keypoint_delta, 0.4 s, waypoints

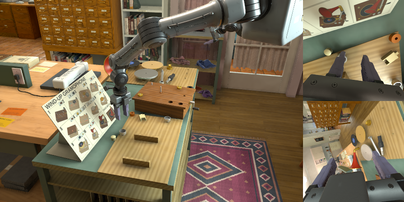R 330 453 1674, -63 47 61, 39 88 -27, 94. L -154 709 1128, 0 100 0, 70 0 72, 42. Base. Camera 798, 0 49 87, 100 1 0

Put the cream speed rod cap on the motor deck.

R500500500 L466521422472499516524499486 B500500500
